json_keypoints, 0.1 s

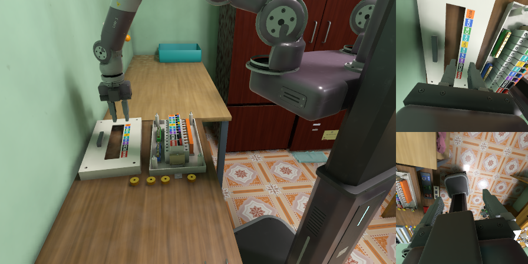R 388 -143 371, 0 0 -100, 0 -100 0, 94. L 381 533 126, -1 -2 -100, -30 -95 2, 30. Base. Camera -372 630 502, 75 -40 -52, -46 -89 2
{"right": {"points": [388.2, -143.2, 490.6, 388.0, -86.3, 370.6, 388.0, -200.3, 370.6]}, "left": {"points": [381.8, 534.9, 245.7, 373.2, 509.0, 126.2, 388.2, 556.7, 125.3]}, "base": [0.0, 0.0, 0.000]}

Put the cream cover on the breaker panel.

{"right": {"points": [387.8, -143.5, 490.5, 387.7, -86.5, 370.5, 387.7, -200.5, 370.5]}, "left": {"points": [396.8, 580.2, 238.3, 389.4, 558.2, 117.9, 403.5, 606.2, 118.7]}}
